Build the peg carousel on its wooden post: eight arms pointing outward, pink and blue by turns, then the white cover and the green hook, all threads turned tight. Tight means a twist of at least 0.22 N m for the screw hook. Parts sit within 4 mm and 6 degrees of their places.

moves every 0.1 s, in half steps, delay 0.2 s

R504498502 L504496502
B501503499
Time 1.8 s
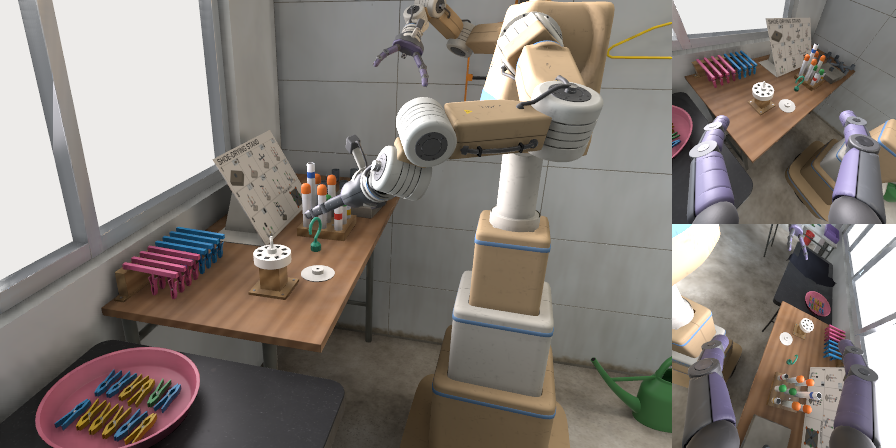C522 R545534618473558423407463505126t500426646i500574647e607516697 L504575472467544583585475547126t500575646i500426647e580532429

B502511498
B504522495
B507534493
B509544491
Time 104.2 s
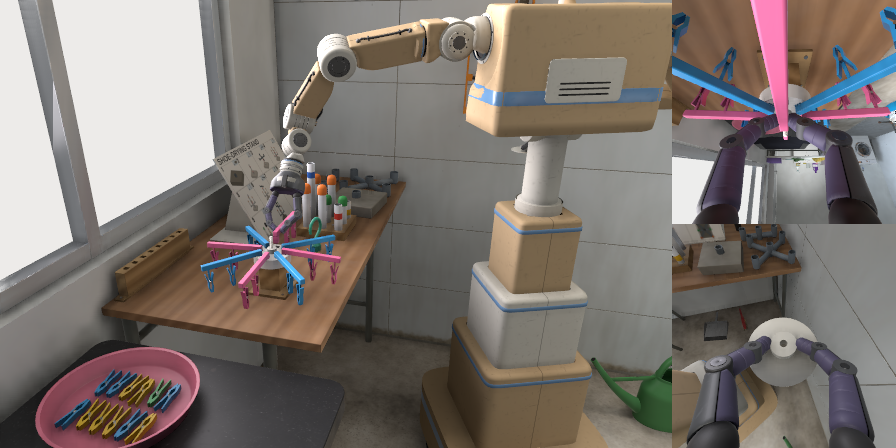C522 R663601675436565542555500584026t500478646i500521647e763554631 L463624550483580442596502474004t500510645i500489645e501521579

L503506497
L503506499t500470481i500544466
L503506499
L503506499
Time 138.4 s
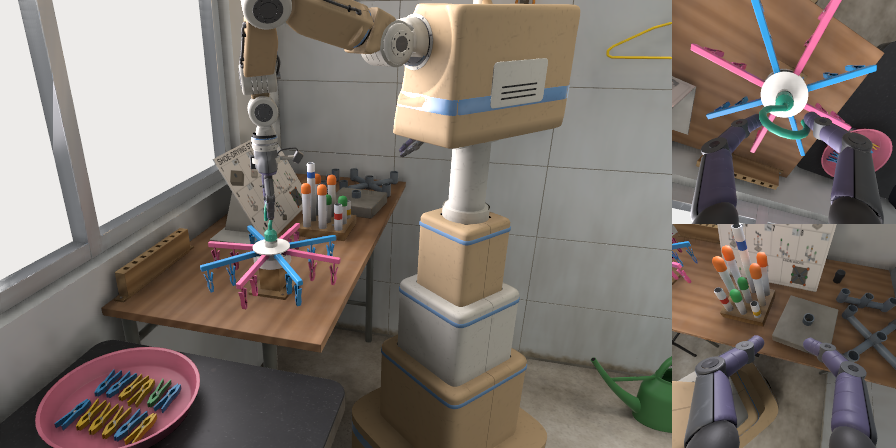C522 R555602661423564504506500600046t500468646i500531647e665560671 L459605536500600500512500401047t500532646i500468647e468488507

L504496500500624500500t500493498i500511497
L503496499500624500500t500499500i500501500e496492514
L502498501500622500500t500503501i500494502
L502498501500624500500t500504501i500493502
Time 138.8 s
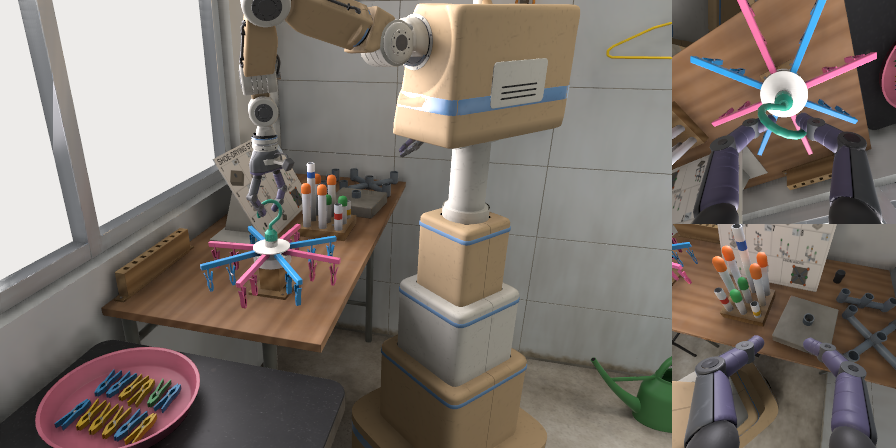C522 R555602661423564504506500600046t500468646i500531647e665560671 L459605536500600500429500429022t500522644i500483643e468487509

L503496499500624500500t500504501i500493502
L503496499500624500500t500504501i500495501
L504498500500624500500i500496501
L504498500500622500500t500503500i500497500e496492515
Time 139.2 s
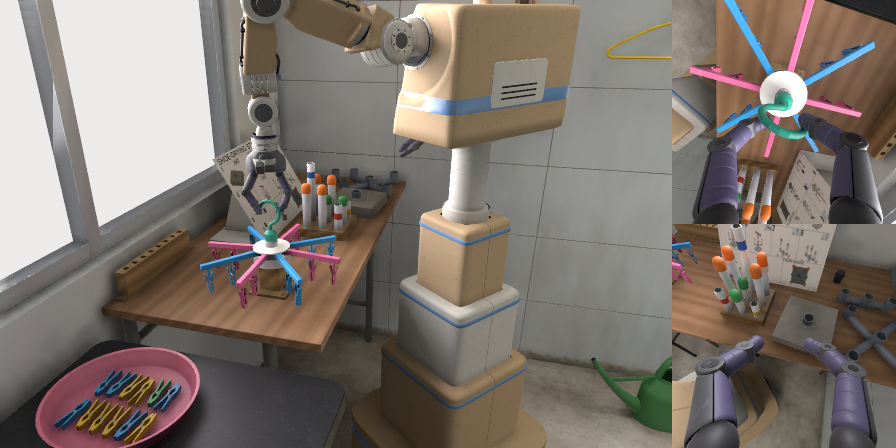C522 R555602661423564504506500600046t500468646i500531647e665560671 L459605536500600500401500511032t500526645i500476646e467486511

L503496499500564500500t500504500i500496500
L503496499500468500500t500509501i500490501
L503498499502404501500t500514501i500484501
L503498497502382501500t500513500i500485500
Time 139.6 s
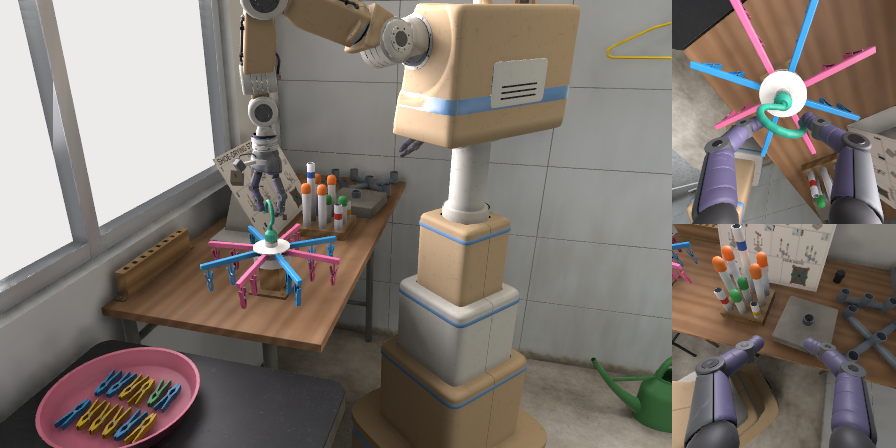C522 R555602661423564504506500600046t500468646i500531647e665560671 L459605536500600500424500565040t500530646i500473646e466484513

L503496497500380500500i500490500
L504496500500380500500
L504498502499380502500e499506493
L503498499500380500500
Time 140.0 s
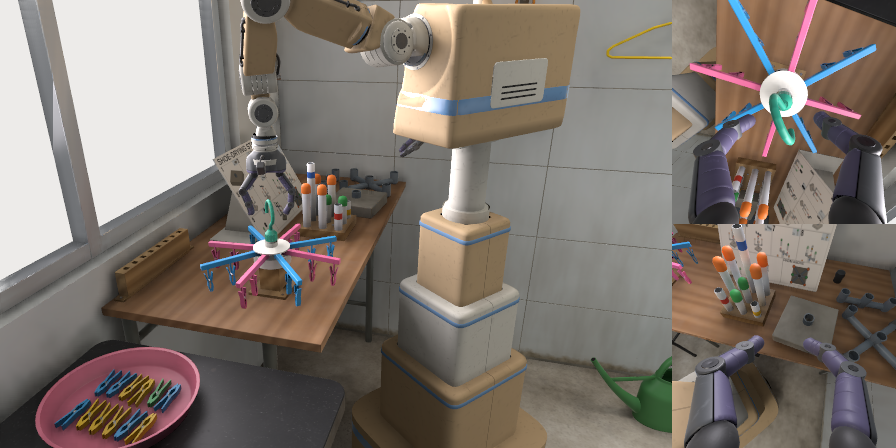C522 R555602661423564504506500600046t500468646i500531647e665560671 L459605536500600500401500487070t500544646i500457647e467486511

L503496499500380500500
L503496499500380500500
L503498499500380500500
L503498499500380500500
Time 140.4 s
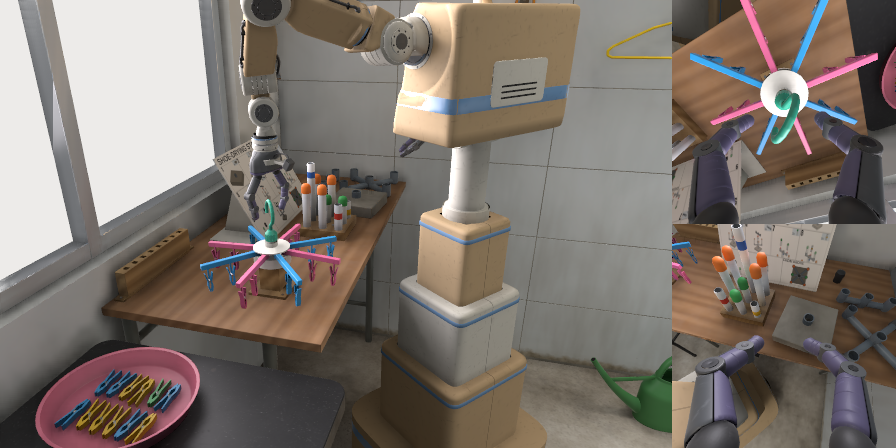C522 R555602661423564504506500600046t500468646i500531647e665559671 L459605536500600500447500415071t500544646i500456647e467487509

L503496499500382500500
L503496499499380502500t500499500i500501500
L503496499499394502500t500488500i500512500e501502498
L504498500502414501500
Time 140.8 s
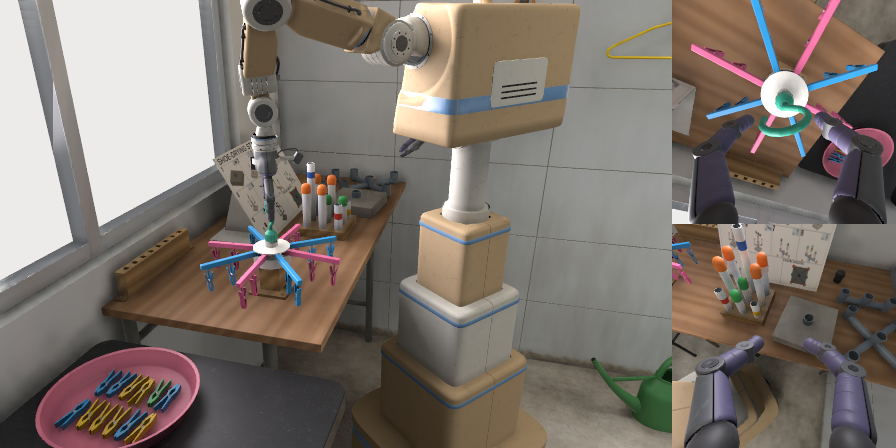C522 R555602661423564504506500600046t500468646i500531647e665559671 L459605536500600500532500405071t500544646i500456647e468489507

L504496500502442501500t500489500i500511500
L503496499500474500500t500490498i500515497
Lt500478494i500532489
Lt500497500i500504499
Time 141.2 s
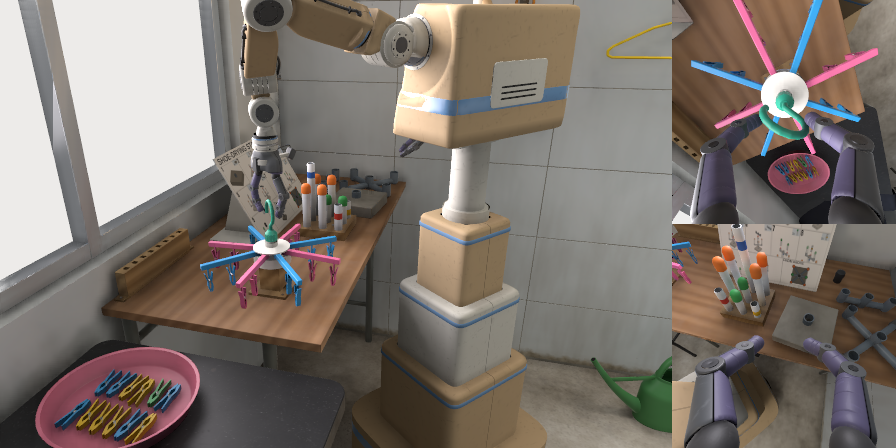C522 R555602661423564504506500600046t500468646i500531647e665560671 L459605536500600500576500435047t500532646i500468647e468489506

Lt500507502i500490503
Lt500514504i500480506
Lt500507501i500490502
L504498500500504500500t500502500i500497500
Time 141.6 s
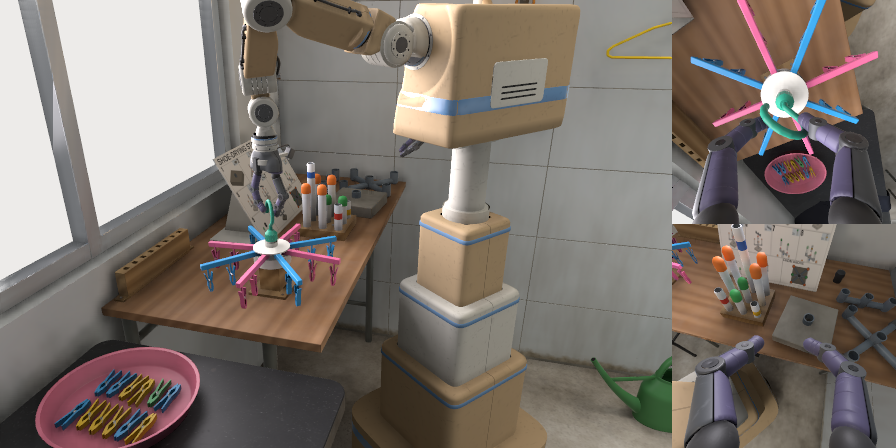C522 R555602661423564504506500600046t500468646i500531647e665560671 L459605536500600500577500436035t500527645i500476646e468489506

L504498500500514500500t500499500
L503496499500536500500t500499500
L503496499500576500500
L503498499500606500500
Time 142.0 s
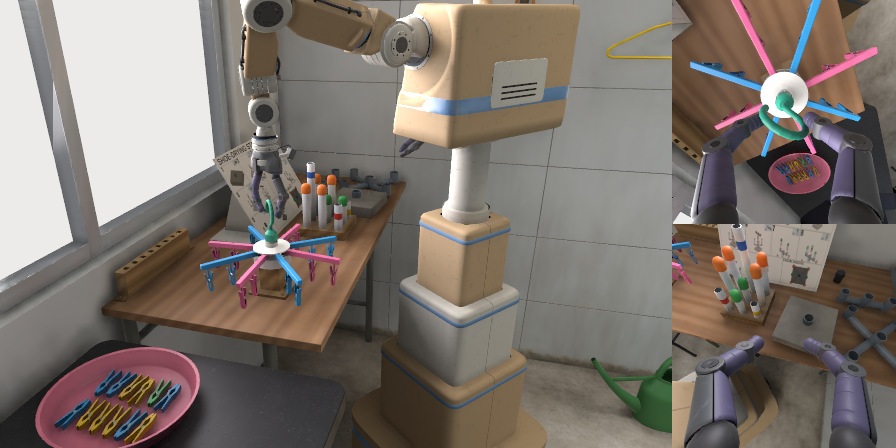C522 R555602661423564504506500600046t500468646i500531647e665560671 L459605536500600500572500430044t500531646i500470646e468489506

L503498499500622500500
L503496499500626500500
L503496499500622500500
L503498499500622500500e495492511
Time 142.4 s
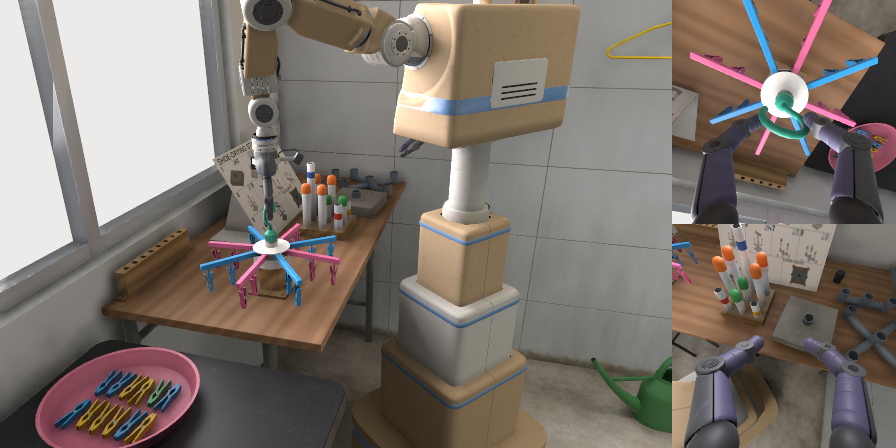C522 R555602661423564504506500600046t500468646i500531647e665560671 L459605536500600500503500400044t500531646i500470646e468489507

L503498499500624500500
L503496499500622500500
L502496501500626500500
L502498501500624500500t500499499i500501500
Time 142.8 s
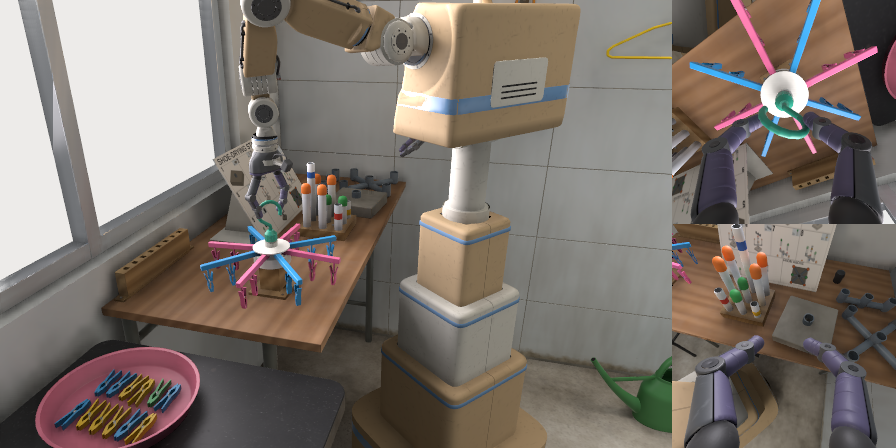C522 R555602661423564504506500600046t500468646i500531647e665559671 L459605536500600500424500434045t500531646i500470646e467487509

L503498499500622500500e496492514
L503496499500622500500t500499500
L503496499500624500500
L504496500500588500500t500511500i500490500
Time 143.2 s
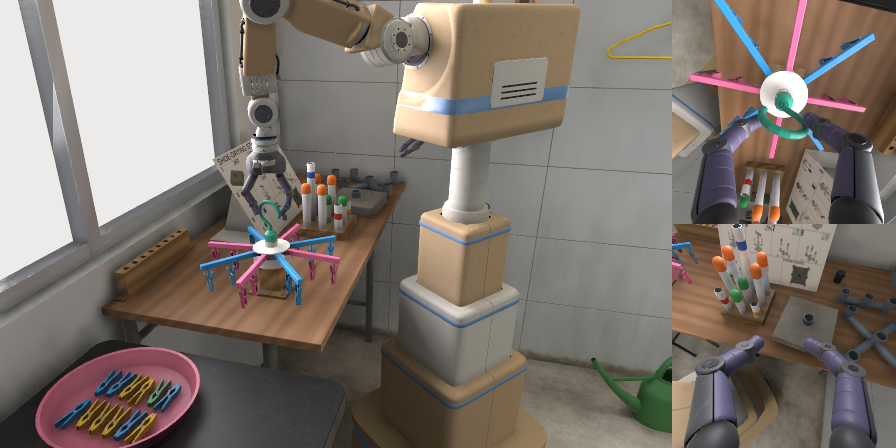C522 R555602661423564504506500600046t500468646i500531647e665559671 L459605536500600500402501518044t500530645i500469647e467486511

L503496499501496503500t500518500i500483500
L503498499501418503500t500517499i500482499
L503498499500384500500t500506500i500493500
L503498499500382500500t500499500i500500499e501506494
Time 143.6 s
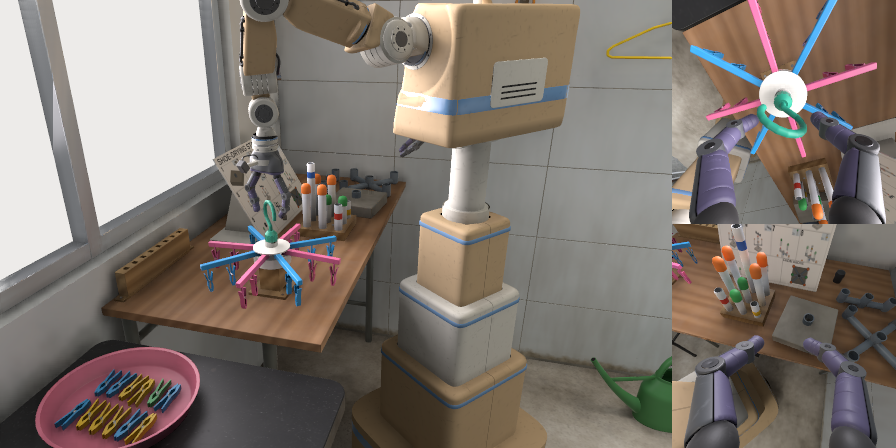C522 R555602661423564504506500600046t500468646i500531647e665559671 L459605536500600500411500546068t500543646i500458647e467485512

L503496499500380500500i500503500
L504496500500380500500
L504496500502380501500
L503498497502380501500
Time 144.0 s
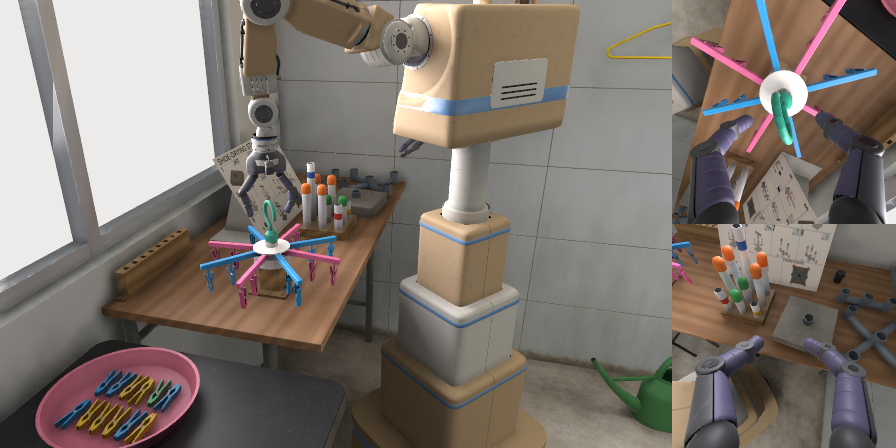C522 R555602661423564504506500600046t500468646i500531647e665560671 L459605536500600500407500463073t500545646i500455646e467486510

L503498499500382500500
L503498499500378500500
L503496499500382500500
L503496499500380500500e500502496
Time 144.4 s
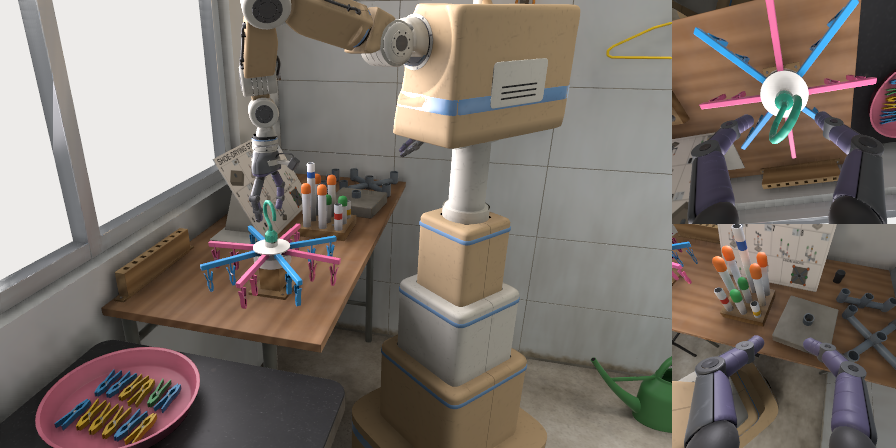C522 R555602661423564504506500600046t500468646i500531647e665560671 L459606536500600500469500405072t500545646i500456646e468488508

L504496500500378500500
L503498499500390500500t500491500i500510500
L503498499500404500500t500488500i500512500
L503496499499432502500t500488500i500512500
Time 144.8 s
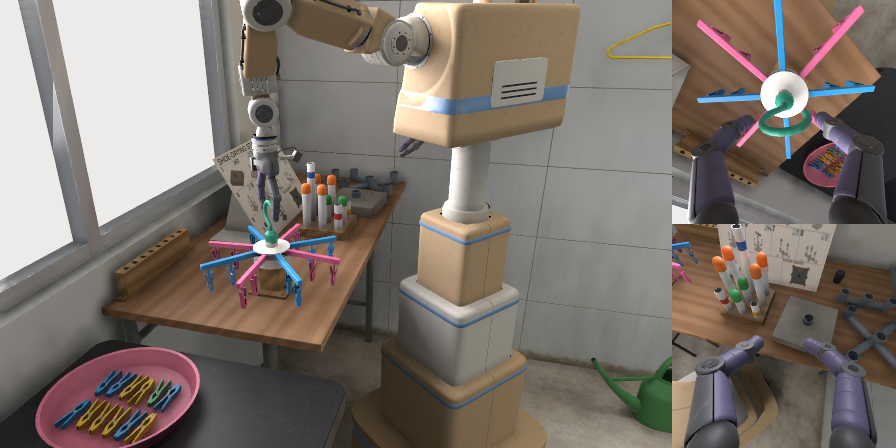C522 R555602661423564504506500600046t500468646i500531647e665559671 L459605536500600500553500415071t500544646i500456646e468489507

L502496501499464502500t500494499i500510499
Lt500481495i500528492
Lt500470489i500542481
Lt500502502i500495502
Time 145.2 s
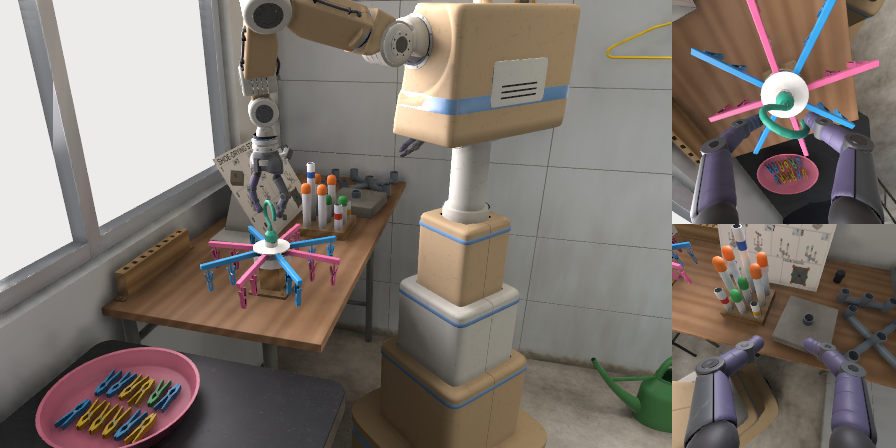C522 R555602661423564504506500600046t500468646i500531647e665559671 L459605536500600500582500443044t500531645i500471646e468490506

Lt500516505i500477507
Lt500522506i500468510
Lt500507501i500487502
L503496499502508501500i500498500
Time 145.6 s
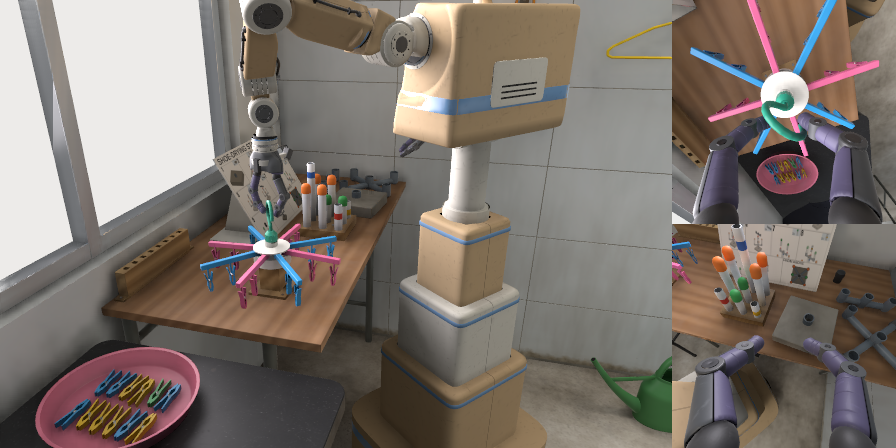C522 R555602661423564504506500600046t500468646i500531647e665559671 L459606536500600500582500443036t500528646i500475646e468490506

L503496499500520500500t500498500i500503500
L504496500500556500500i500502500
L504498500500594500500t500499500
L503498499500618500500
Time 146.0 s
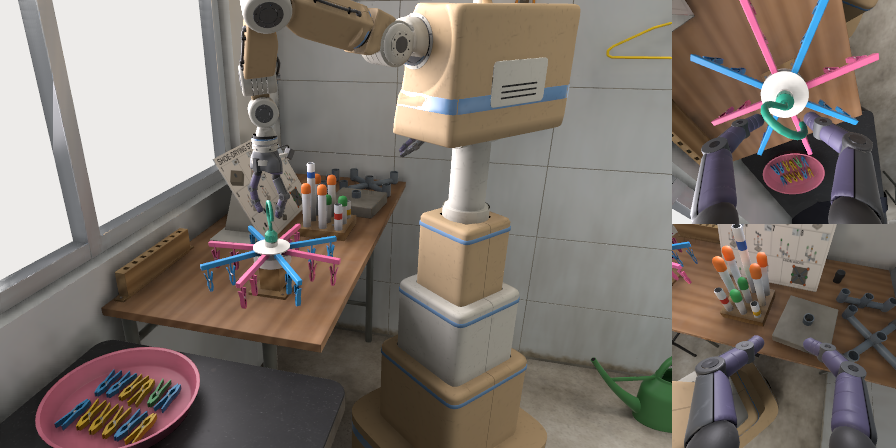C522 R555602661423564504506500600046t500468646i500531647e665559671 L459605536500600500575500434046t500531646i500469647e468490506

L503498499500622500500
L503498499500626500500t500499500e496492514
L503498499500626500500
L503496499500624500500
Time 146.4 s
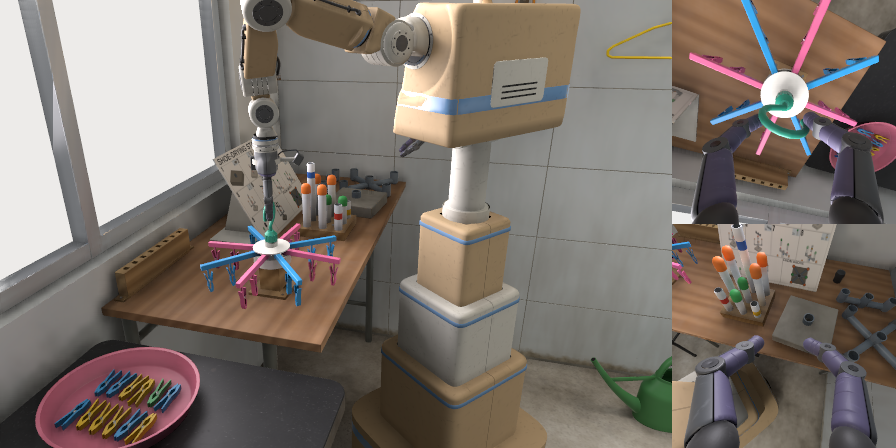C522 R555602661423564504506500600046t500468646i500531647e665559671 L459606536500600500502500400045t500531646i500469647e468489507

L502496501500620500500i500501500
L503498499500622500500
L503498499500624500500
L502498501500624500500
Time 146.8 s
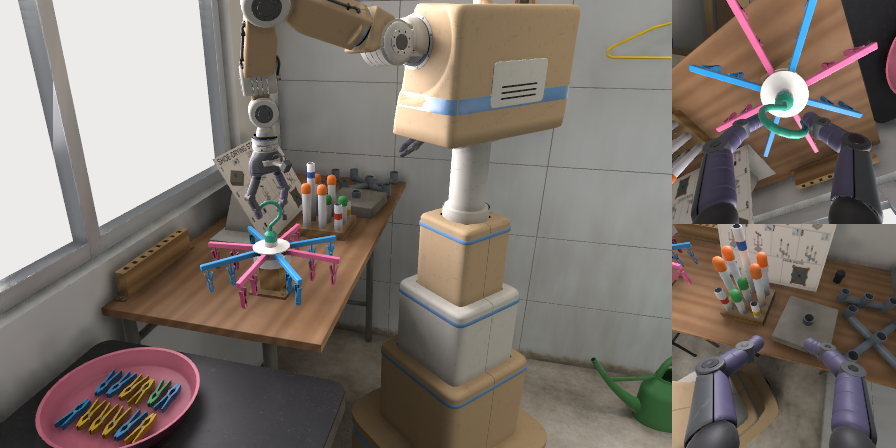C522 R555602661423564504506500600046t500468646i500531647e665560671 L459606536500600500423500436044t500531646i500470647e467487509

L503498499499624502500e496492515
L503496499499624502500
L504496500500620500500t500503500i500497500
L504498502500544500500t500516499i500484499
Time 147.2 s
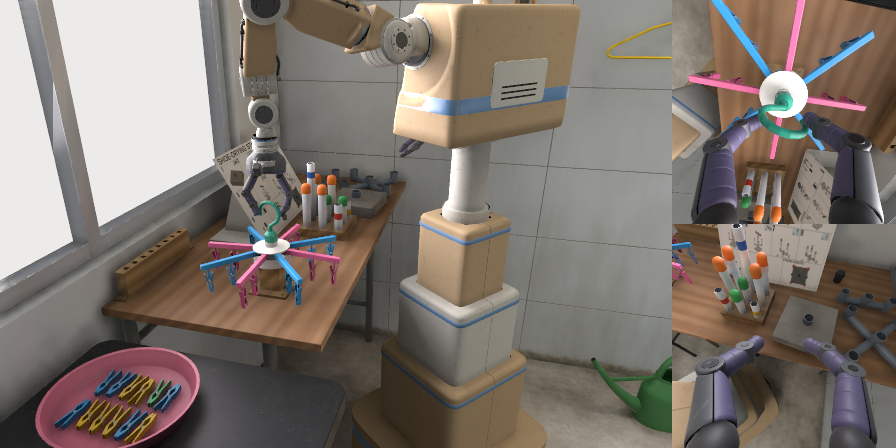C522 R555602661423564504506500600046t500468646i500531647e665560671 L459606536500600500402500521044t500530646i500470647e467486511

L503498499500452500500t500518499i500482499
L503496499500394500500t500511499i500488499
L503496499502380501500t500502500i500497500
L503496497500378500500
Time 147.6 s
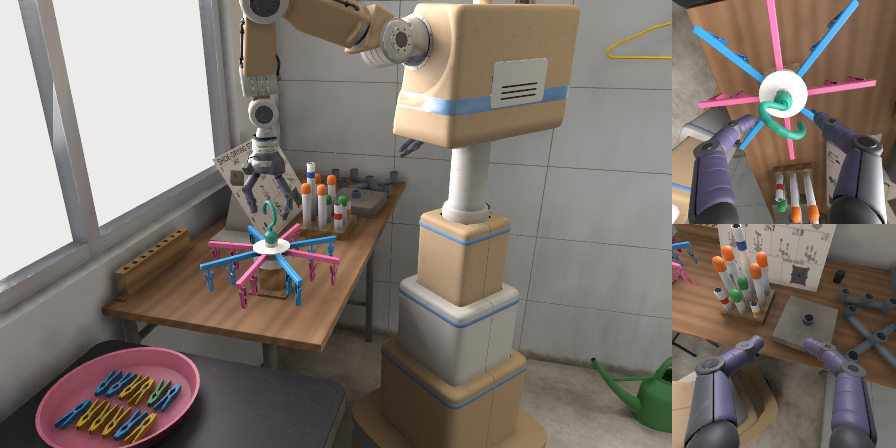C522 R555602661423564504506500600046t500468646i500531647e665560671 L459606536500600500405500530073t500546646i500456646e466486512

L503498497500380500500t500498501i500502501
L503498499500380500500e500506496
L502496501500382500500i500501500
L504496500500380500500
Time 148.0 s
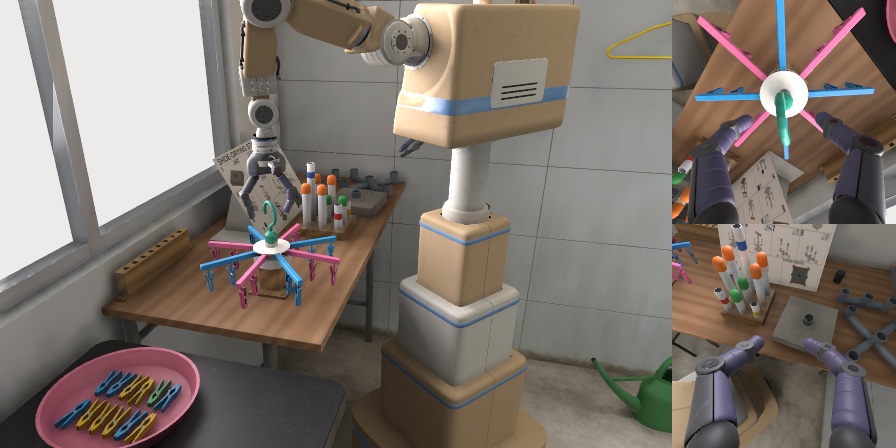C522 R555602661423564504506500600046t500468646i500531647e665560671 L459606536500600500416500445073t500545646i500455647e467487509

L504498500499380502500
L503498499499378502500
L503496499500378500500
L503496499502382501500
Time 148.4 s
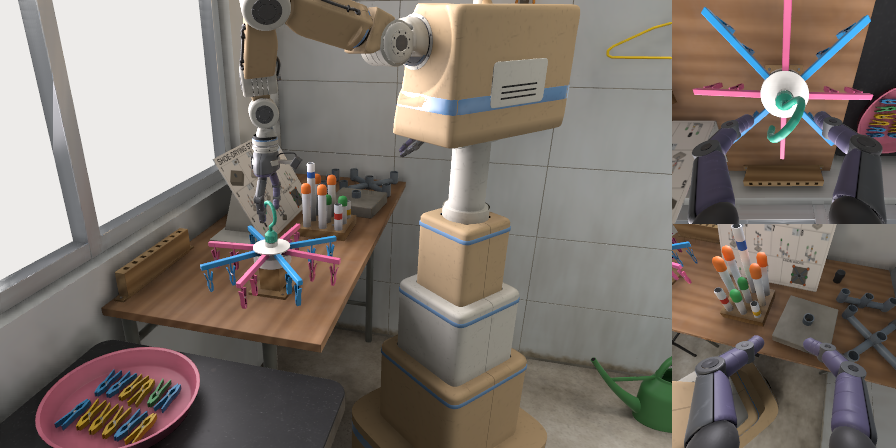C522 R555602661423564504506500600046t500468646i500531647e665560671 L459606536500600500488500401071t500544646i500456647e468489508

L503496499502382501500t500497500i500504500
L504498500500398500500t500489500i500512500
L503498499500416500500t500488500i500512500
L503496499500450500500t500496500i500504500
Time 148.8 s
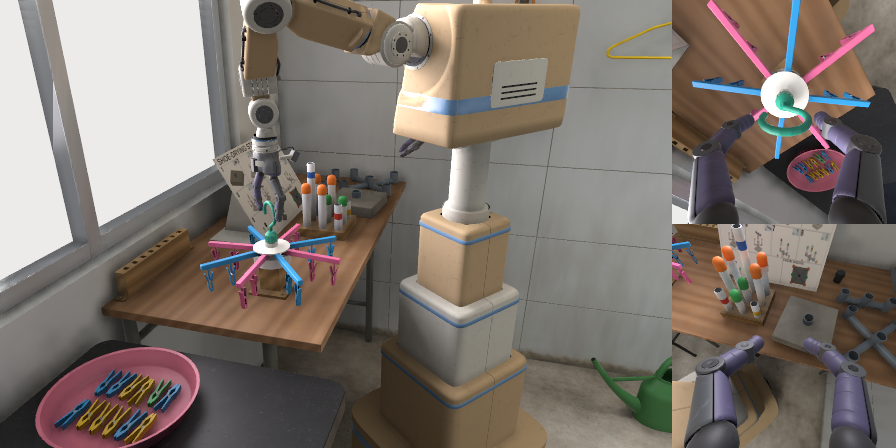C522 R555602661423564504506500600046t500468646i500531647e665560671 L459606536500600500567500426068t500543646i500458647e468490506

L503496499500480500500t500487497i500519496
Lt500497499i500504499
Lt500485496i500521494
L503496499500502500500t500499501i500499502
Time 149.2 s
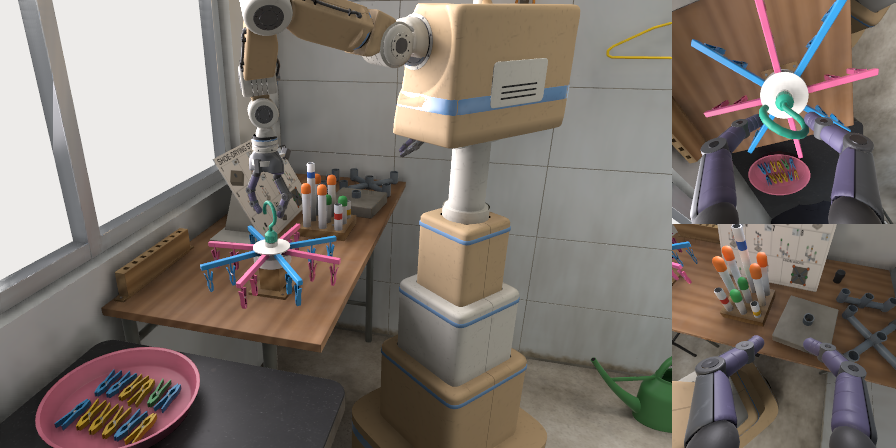C522 R555602661423564504506500600046t500468646i500531647e665560671 L459606536500600500587500450039t500529645i500473645e468491505

L503496499500536500500t500496500i500506500e497494507
L503496499500580500500t500490498i500514496
L503498499500606500500t500488497
L503498499500614500500t500497500i500502500
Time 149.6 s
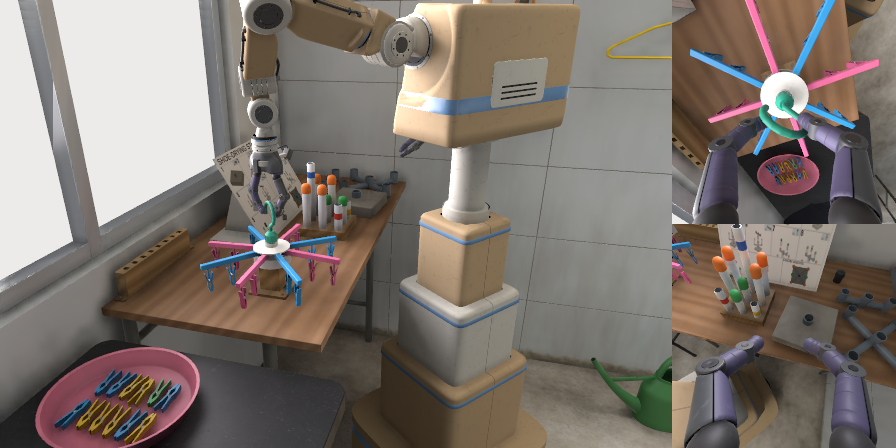C522 R555602661423564504506500600046t500468646i500531647e665559671 L459606536500600500577499436027t500524645i500480645e468490506

L503496499500614500500t500504502i500493503
L503496499500614500500t500506502i500491503
L503496499500612500500t500505501i500493502
L502496501500614500500t500504500i500494501
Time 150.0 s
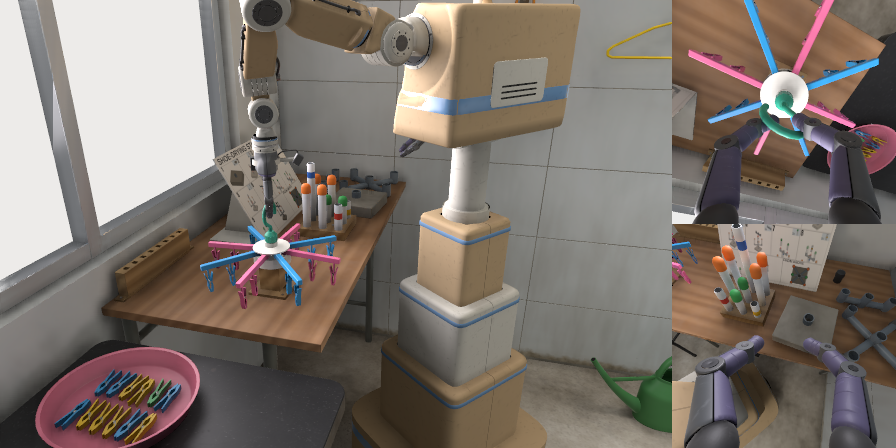C522 R555602661423564504506500600046t500468646i500531647e665559671 L459606536500600500507500400017t500519644i500485644e468489507

L503498499500612500500i500495501
L503498499500612500500t500503501i500496501e496492514
L503496499500612500500i500496501
L504496500500612500500
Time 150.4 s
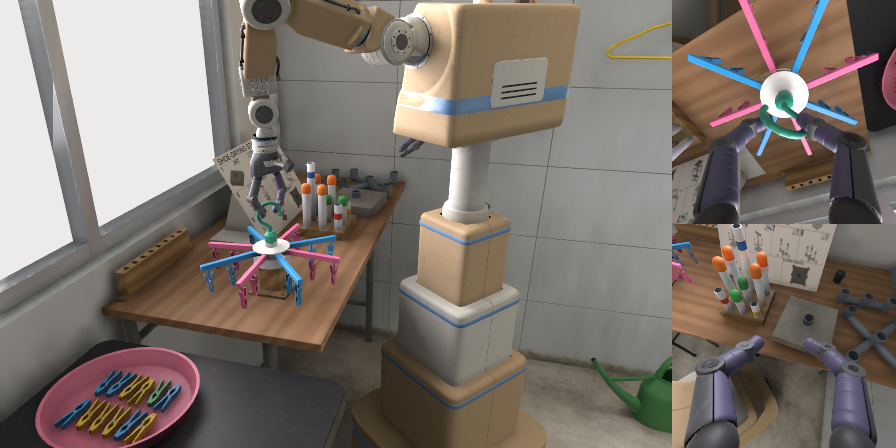C522 R555602661423564504506500600046t500468646i500531647e665559671 L459606536500600500431500428027t500523645i500479645e467488508

L504496500500610500500t500502500
L503496499500614500500
L503496499500614500500i500498500
L503498499500612500500
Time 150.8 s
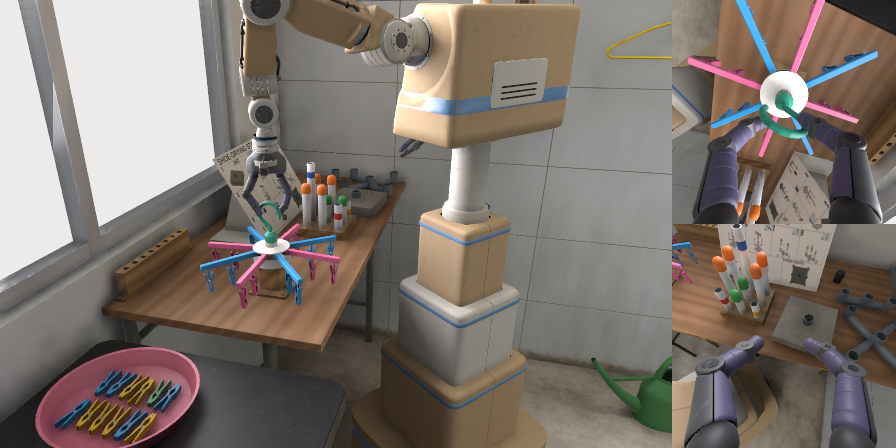C522 R555602661423564504506500600046t500468646i500531647e665560671 L459606536500600500400500501031t500525646i500477646e467486511

L504498500500614500500
L502496501500610500500e496492515
L502496501500592500500
L503496499500572500500
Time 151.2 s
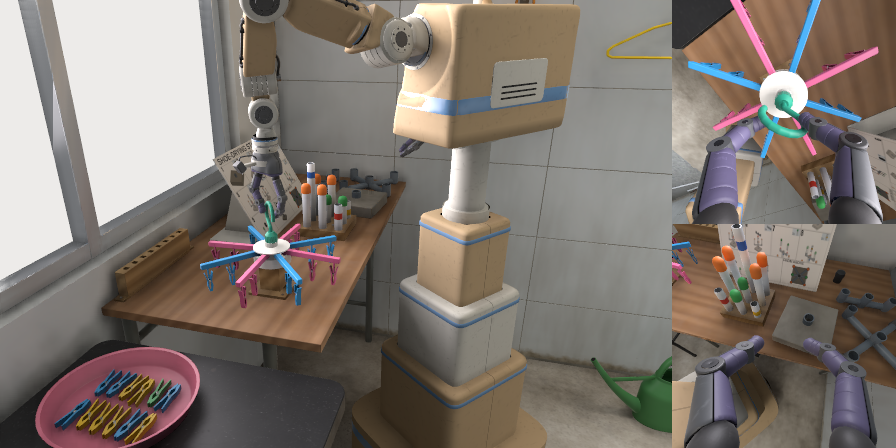C522 R555602661423564504506500600046t500468646i500531647e665560671 L459606536500600500433500574033t500525645i500475646e466486512

L503496499500556500500
L503496499500546500500
L503496499500532500500
L504496500500518500500
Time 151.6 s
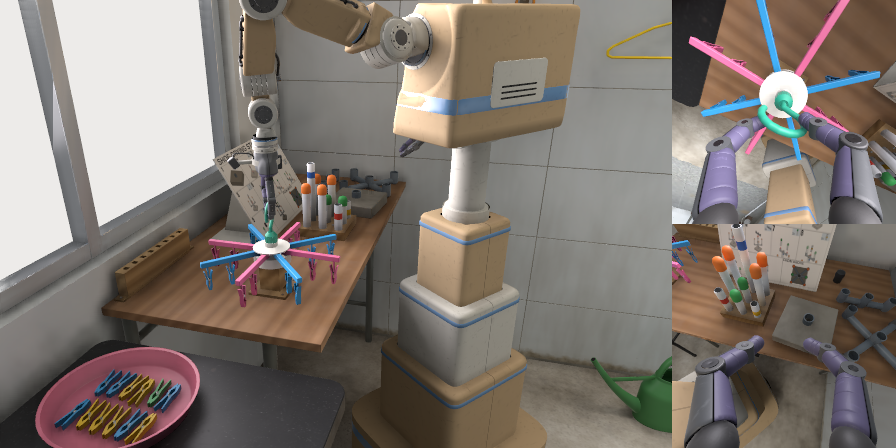C522 R555602661423564504506500600046t500468646i500531647e665559671 L459606536500600500476500597033t500525645i500475646e466484514

L504496500502510501500
L503496499502508501500
L503496499499510502500
L503496499499510502500
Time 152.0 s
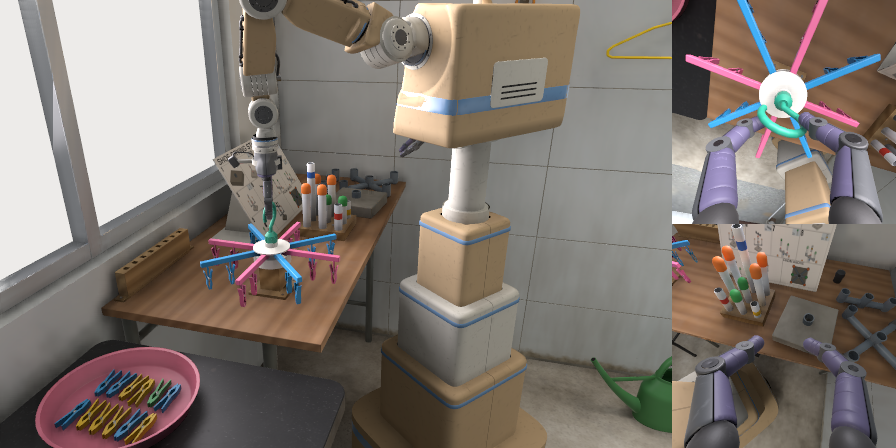C522 R555602661423564504506500600046t500468646i500531647e665559671 L459606536500600500489500599034t500525645i500475646e466484515

L503496499500512500500
L503496499500516500500
L503496499500518500500
L503496499500516500500
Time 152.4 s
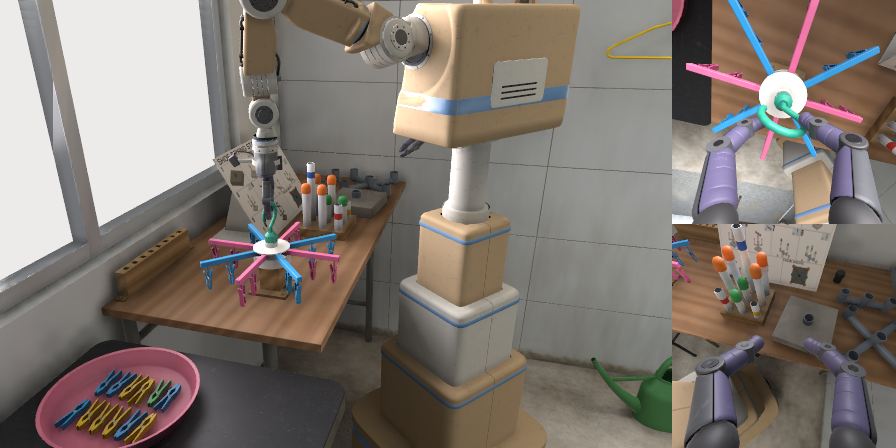C522 R555602661423564504506500600046t500468646i500531647e665559671 L459606536500600500498500600034t500525645i500475646e466484515

L503496499500514500500
L503496499500510500500
L503496499500508500500
L503496499500508500500
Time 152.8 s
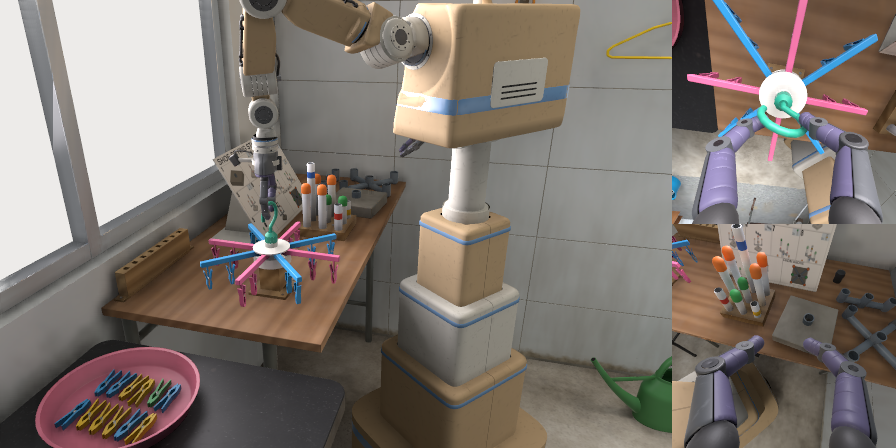C522 R555602661423564504506500600046t500468646i500531647e665559671 L459606536500600500508500600034t500526645i500475646e466484515

L503496499499510502500
L503496499499510502500
L503496499500508500500i500501500
L502496501500506500500t500499500i500502500
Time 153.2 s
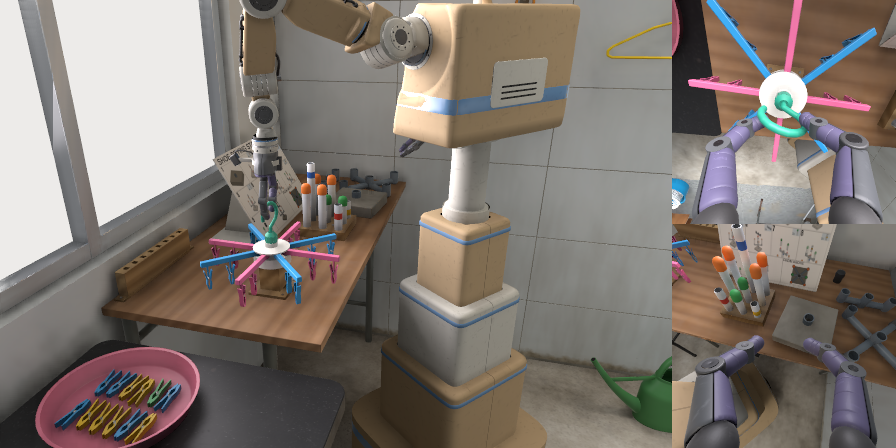C522 R555602661423564504506500600046t500468646i500531647e665559671 L459606536500600500514500599034t500526645i500475646e466484515

L503496499500500500500
hold
hold
hold
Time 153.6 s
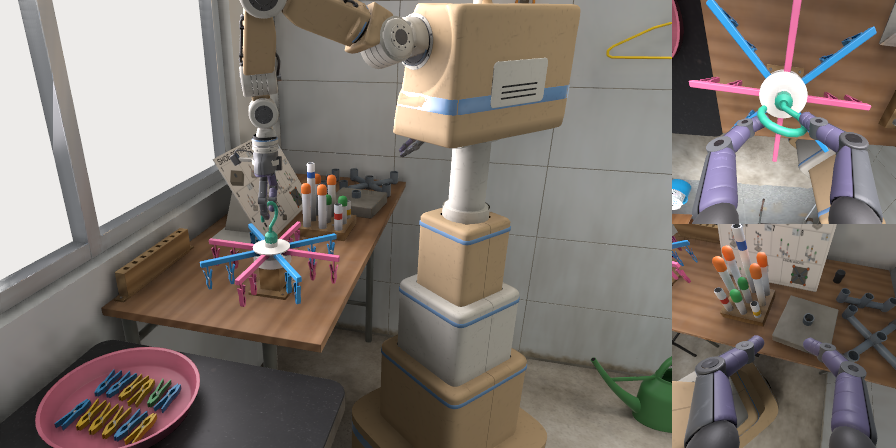C522 R555602661423564504506500600046t500468646i500531647e665559671 L459606536500600500514500599034t500526646i500475646e466484515

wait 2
L503498499499506502500i500501500
hold
L503496499500504500500
Li500501500
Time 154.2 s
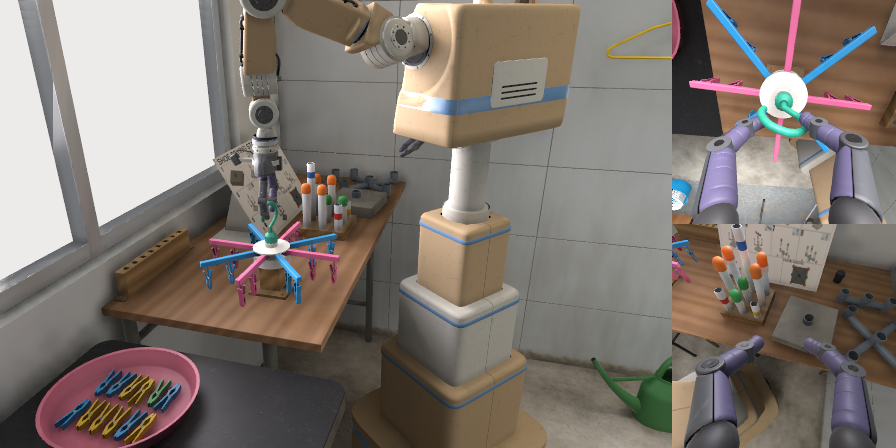C522 R555602661423564504506500600046t500468646i500531647e665559671 L459606536500600500515500599034t500526646i500475646e466484515

Li500501500
Lt500499500i500499500
hold
L503498499500502500500t500500501
L503498499500494500500t500505501i500495501
L503496499500486500500t500514501i500486501
L503492499500484500500t500519500i500480500
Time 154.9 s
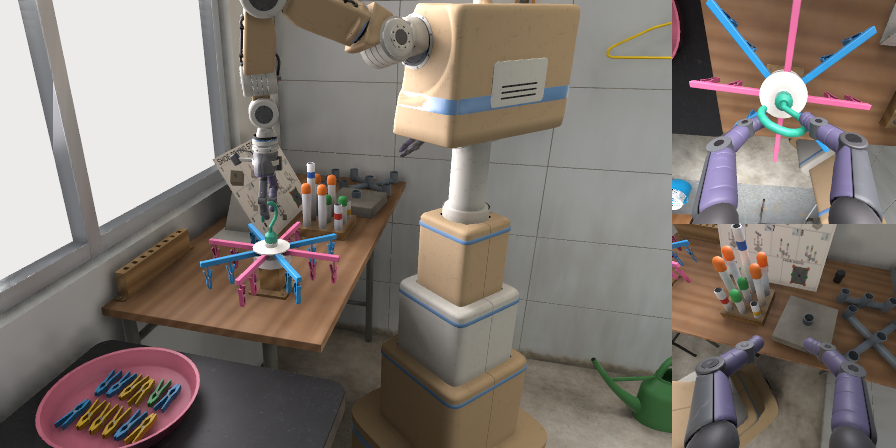C522 R555602661423564504506500600046t500468646i500531647e665559671 L459606536500600500514500599035t500526646i500475646e466484515

L503482499500486500500t500515499i500481499
L504456500500488500500i500489499
L502434494i500496500
L493426475499496502500
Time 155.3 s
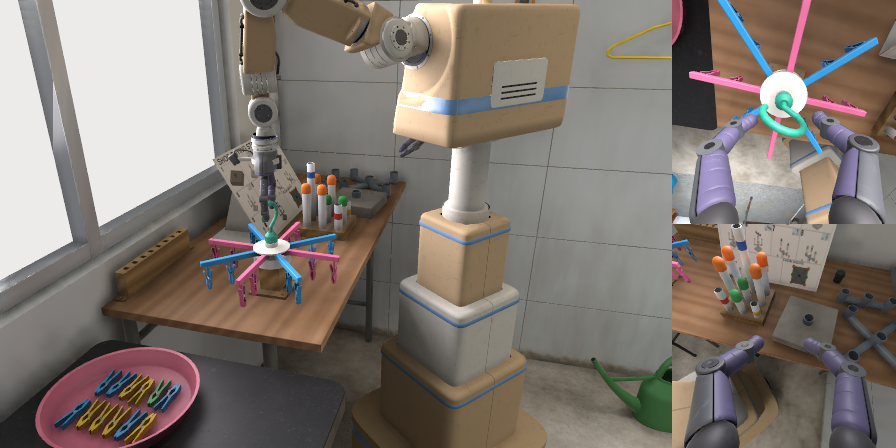C522 R555602661423564504506500600046t500468646i500531647e665559671 L459605536500600500503500600069t500543646i500458647e466483515

L481430453
L471440426500498500500
L463448408
L460454405
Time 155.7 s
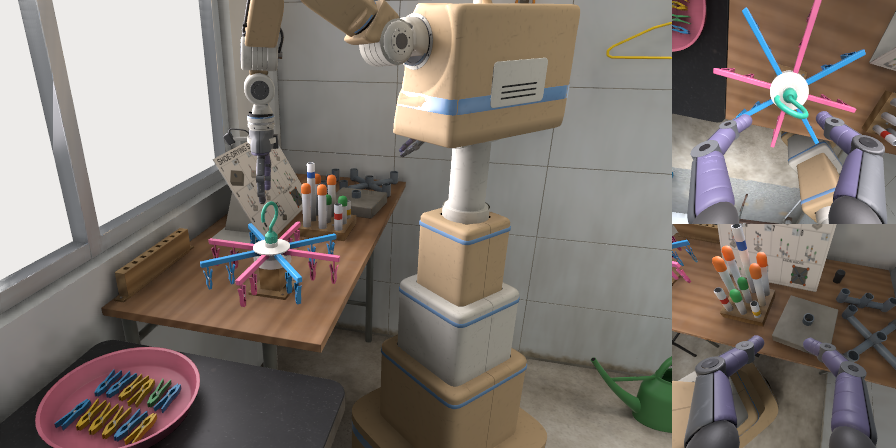C522 R555602661423564504506500600046t500468646i500531647e665559671 L457591531499600500499500600076t500546646i500454647e475469515

L463458413
L474466434
L483476458
L492486477
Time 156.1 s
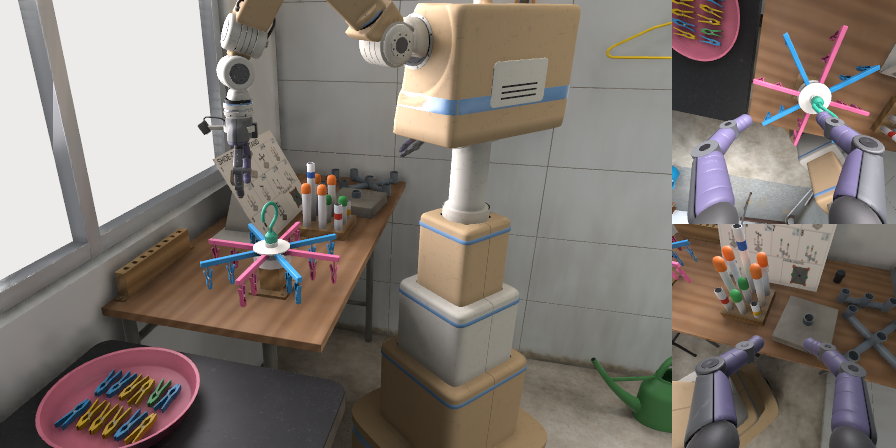C522 R555602661423564504506500600046t500468646i500531647e665559671 L449581512500600500499500600076t500546646i500454647e482464511

hold
hold
hold
hold
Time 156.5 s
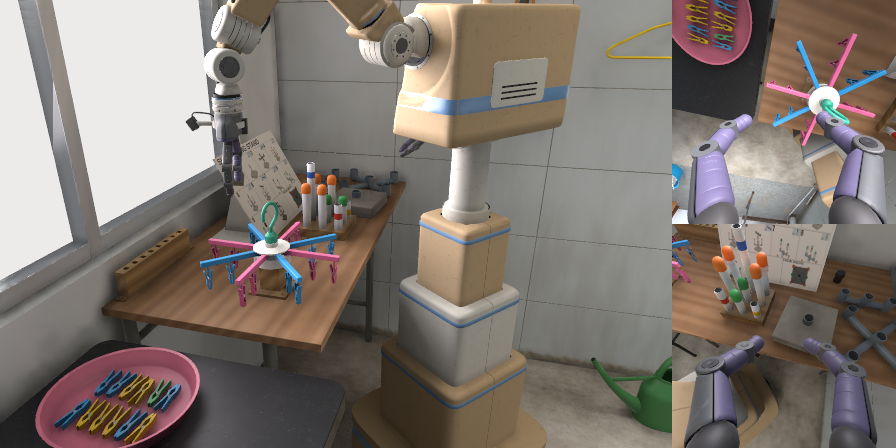C522 R555602661423564504506500600046t500468646i500531647e665559671 L446578506500600500499500600076t500546646i500454647e483463510

hold
hold
L503496499
hold
